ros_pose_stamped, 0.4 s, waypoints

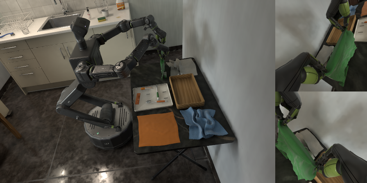R 627 -62 214, 0 0 -100, 95 30 0, 0, tips 16 37 125, 24 48 125, 7 49 126, -10 43 56, -22 42 51. L 627 143 212, -1 1 -100, -82 57 1, 0, tips 16 -45 124, 26 -52 126, 7 -49 126, -10 -43 56, -22 -41 51. Base. Camera 547 -1335 1029, -10 74 -66, 99 0 -15
right_pose: {position: {x: 0.6272, y: -0.0620, z: 0.2138}, orientation: {x: 0.590, y: 0.808, z: -0.001, w: 0.000}}
right_gripper: {position: 0.0000}
right_thumb: {thumb_x: 0.0156, thumb_y: 0.0370, thumb_z: 0.1254}
right_index: {index_x: 0.0239, index_y: 0.0484, index_z: 0.1251}
right_middle: {middle_x: 0.0067, middle_y: 0.0493, middle_z: 0.1261}
right_ring: {ring_x: -0.0100, ring_y: 0.0431, ring_z: 0.0557}
right_little: {little_x: -0.0218, little_y: 0.0417, little_z: 0.0510}
left_pose: {position: {x: 0.6266, y: 0.1429, z: 0.2115}, orientation: {x: 0.462, y: -0.887, z: -0.005, w: 0.001}}
left_gripper: {position: 0.0000}
left_thumb: {thumb_x: 0.0155, thumb_y: -0.0449, thumb_z: 0.1238}
left_index: {index_x: 0.0265, index_y: -0.0519, index_z: 0.1262}
left_middle: {middle_x: 0.0066, middle_y: -0.0485, middle_z: 0.1260}
left_ring: {ring_x: -0.0099, ring_y: -0.0426, ring_z: 0.0557}
left_little: {little_x: -0.0216, little_y: -0.0415, little_z: 0.0509}
base: {forward: 0.0000, left: 0.0000, turn_left: 0.000}

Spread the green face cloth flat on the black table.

right_pose: {position: {x: 0.6000, y: -0.0623, z: 0.2059}, orientation: {x: 0.590, y: 0.808, z: -0.001, w: 0.001}}
right_gripper: {position: 0.0001}
right_thumb: {thumb_x: 0.0168, thumb_y: 0.0562, thumb_z: 0.1192}
right_index: {index_x: 0.0210, index_y: 0.0399, index_z: 0.1219}
right_middle: {middle_x: 0.0055, middle_y: 0.0407, middle_z: 0.1214}
right_ring: {ring_x: -0.0103, ring_y: 0.0427, ring_z: 0.0557}
right_little: {little_x: -0.0214, little_y: 0.0417, little_z: 0.0510}
left_pose: {position: {x: 0.5989, y: 0.1437, z: 0.2036}, orientation: {x: 0.463, y: -0.887, z: -0.005, w: 0.001}}
left_thumb: {thumb_x: 0.0163, thumb_y: -0.0581, thumb_z: 0.1183}
left_index: {index_x: 0.0216, index_y: -0.0409, index_z: 0.1223}
left_middle: {middle_x: 0.0049, middle_y: -0.0409, middle_z: 0.1220}
left_ring: {ring_x: -0.0100, ring_y: -0.0421, ring_z: 0.0561}
left_little: {little_x: -0.0212, little_y: -0.0415, little_z: 0.0509}
base: {forward: 0.0000, left: 0.0001, turn_left: 0.000}
